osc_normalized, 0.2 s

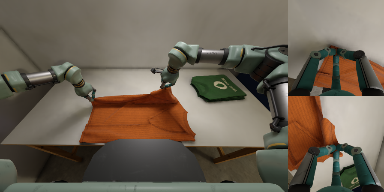R 559 -125 980, 27 8 -96, 76 -63 16, 2, tips 0 -9 144, 8 4 144, -8 6 144. L 540 359 880, 15 0 -99, 86 -50 13, 2, tips 0 10 143, 7 -3 143, -7 -4 143. Base. Head 0 48. Camera 105 1 1391, 67 0 -75, 0 -100 0

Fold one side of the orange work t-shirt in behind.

[-0.069, -0.002, 0.005, 0.004, 0.005, -0.018, 0.83, 0.000, 0.000, 0.000, 0.000, 0.000, 0.000, 0.000, 0.000, 0.000, -0.028, -0.002, 0.004, 0.000, -0.022, -0.001, 0.87, 0.000, 0.000, 0.000, 0.000, 0.000, 0.000, 0.000, 0.000, 0.000, 0.000, 0.000, 0.000, 0.000, 0.000]
